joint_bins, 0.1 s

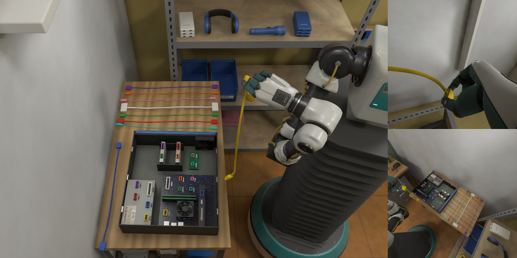R joints 31 12 130 -96 -98 -31, 206 -410 548, -64 -69 -33, 44 -69 58, 6, tips 20 32 124, 17 61 125, 7 45 63, -10 43 56, -22 42 50. Torso joints 445. Base. Camera 872 -340 1215, -56 -20 -81, -33 94 0

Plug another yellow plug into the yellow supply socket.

116 127 130 130 124 137 0 128 128 128 128 128 128 128 128 128 128 128 128 128 128 128 128 128 128 128
